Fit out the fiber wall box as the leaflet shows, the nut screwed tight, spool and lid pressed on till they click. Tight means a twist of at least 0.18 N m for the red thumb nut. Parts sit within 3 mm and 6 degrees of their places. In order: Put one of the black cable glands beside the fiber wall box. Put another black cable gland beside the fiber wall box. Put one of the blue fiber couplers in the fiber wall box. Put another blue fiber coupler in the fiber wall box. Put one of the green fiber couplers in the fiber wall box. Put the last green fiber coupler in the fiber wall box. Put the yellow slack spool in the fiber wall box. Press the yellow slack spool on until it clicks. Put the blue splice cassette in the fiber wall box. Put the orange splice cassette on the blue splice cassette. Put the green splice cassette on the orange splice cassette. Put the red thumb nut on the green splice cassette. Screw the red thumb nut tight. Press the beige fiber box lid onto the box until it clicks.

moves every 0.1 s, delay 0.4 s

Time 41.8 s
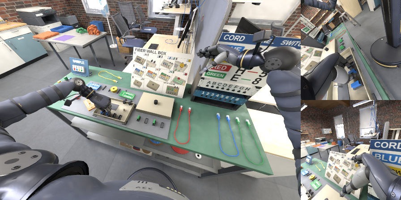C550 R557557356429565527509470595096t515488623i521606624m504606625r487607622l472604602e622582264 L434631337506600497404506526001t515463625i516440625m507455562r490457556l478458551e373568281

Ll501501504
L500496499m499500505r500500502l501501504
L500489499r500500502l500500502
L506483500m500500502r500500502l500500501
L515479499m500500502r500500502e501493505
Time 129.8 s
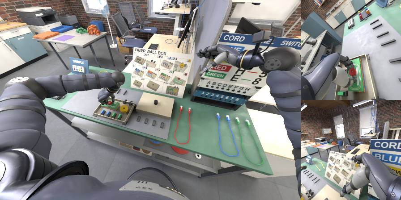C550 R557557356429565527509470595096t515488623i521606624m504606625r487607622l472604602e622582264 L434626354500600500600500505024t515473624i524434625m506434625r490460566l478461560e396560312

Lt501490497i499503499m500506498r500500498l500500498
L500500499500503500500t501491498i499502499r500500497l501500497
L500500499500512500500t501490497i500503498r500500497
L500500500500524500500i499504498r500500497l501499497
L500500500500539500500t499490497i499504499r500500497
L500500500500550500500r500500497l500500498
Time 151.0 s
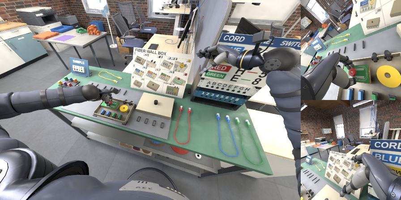C550 R557557356429565527509470595096t515488623i521606624m504606625r487607622l472604602e623582264 L434627355501600500529500404031t515476624i524430625m506430625r490460566l478460559e375557287

L501500499499455501500
L500500499498467500500e518503515
L500500499499481500500
hold
hold
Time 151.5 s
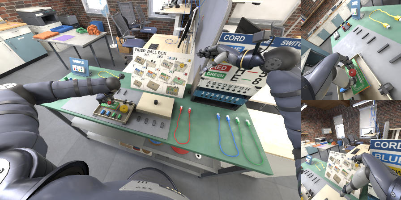C550 R557557356429565527509470595096t515488623i521606624m504606625r487607622l472604602e622582264 L434626355501600501597500474031t515476624i524430625m506430625r490460566l478460559e391562307

L500500500
Lt500498500i500504500m500503500
Lt500496500i500505500m500505500
Li500505500m500505500
Lt500496500i500506500m500505500
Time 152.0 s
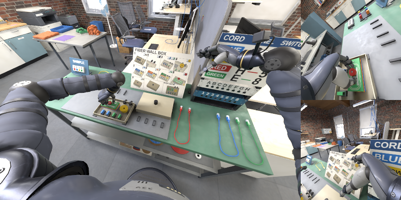C550 R557557356429565527509470595096t515488623i521606624m504606625r487607622l472604602e623582264 L434626355500600500600500505031t515476624i524430625m506430625r490460566l478460559e396564311

Lt500497500i500506500m500505500
Lt500497501i499501500m500499500
Lt500496499i499503499m500502499
Lt501491497i499505498m500505498r500500497l501500498
L500500500500501500500t501487496i499508497m500508497
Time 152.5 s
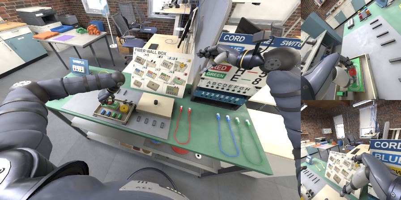C550 R557557356429565527509470595096t515488623i521606624m504606625r487607622l472604602e623582264 L434626355500600500600500505021t515472624i524436626m506435626r490460566l478460559e396563311

L500500500500510500500r500500497l501500497
L500500500500522500500t501487496i499508498m500508497r500500497e490492493
L501499500500537500500r500500497l500500498
L501500500500548500500t500491498i499506499m500505499r500500497l500500498
L501500500500553500500m499506498r500500497l500499498
L501500500500555499500t501489497i498507498l500499498
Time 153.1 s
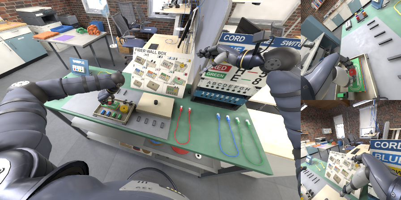C550 R557557356429565527509470595096t515488623i521606624m504606625r487607622l472604602e623582264 L434627355500600500600500495018t515470624i524437625m506437625r490460563l479460557e395563310

L501500499500555499500t501490497i499506498r500499497l500499498e468488459
L502500499500554500500i499505498m500505498l500499498
L502500499501552500500t500489497i499506498l500499498
L501500499500549499500t501488497i499507498m501506498r499499499
L501500499500543499500t501486496m500507497
